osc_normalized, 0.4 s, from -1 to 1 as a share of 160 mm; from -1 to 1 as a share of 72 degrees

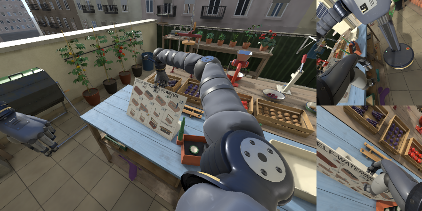R 585 -543 247, -8 50 -87, 12 -86 -50, 30, tips 15 24 124, 24 69 125, 6 69 125, -9 40 66, -21 39 60. L 523 53 315, 0 0 -100, 84 54 0, 31, tips 16 -24 125, 24 -70 126, 6 -70 125, -10 -40 66, -21 -39 59. Base. Head -46 40. Camera 109 -61 684, 53 -55 -65, -72 -69 0

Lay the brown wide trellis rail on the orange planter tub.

[0.001, -0.004, 0.088, 0.000, 0.000, 0.000, 0.37, 0.000, 0.000, 0.000, 0.000, 0.000, 0.000, 0.000, 0.000, 0.000, 0.000, 0.000, 0.000, 0.000, 0.000, 0.000, 0.000, 0.000, 0.000, 0.000, 0.000, 0.000, 0.35, 0.000, 0.000, 0.000, 0.000, 0.000, 0.000, 0.000, 0.000, 0.000, 0.000, 0.000, 0.000, 0.000, 0.000, 0.000, 0.000, 0.000, 0.000, 0.000, 0.000]
